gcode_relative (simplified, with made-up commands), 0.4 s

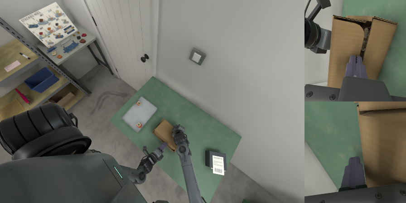R 464 25 61, 47 32 -82, -84 -11 -53, 0. L 289 -2 88, 91 2 -42, -42 -5 -91, 1. Base. Camera 200 43 986, 26 28 -92, 73 -68 0

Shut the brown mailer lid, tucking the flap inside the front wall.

T1 G91 G1 X1.1 Y-0.4 Z3.6 A0.7 B-8.0 C-0.2 S0.0
T2 G91 G1 X-13.9 Y-2.2 Z1.2 A0.0 B0.0 C0.0 S6.0
